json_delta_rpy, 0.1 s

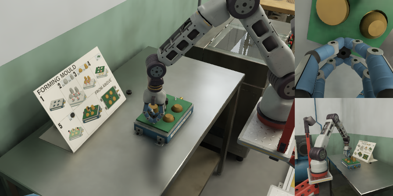R 711 317 96, 1 0 -100, -93 -38 -1, 0, tips 19 -4 146, 18 5 146, -18 4 146, -18 -6 146. Base. Camera 189 1232 981, 42 -69 -60, -85 -52 0

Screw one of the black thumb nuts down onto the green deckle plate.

{"arm": {"position": {"x": 0.0, "y": 0.0, "z": -2.7}}}
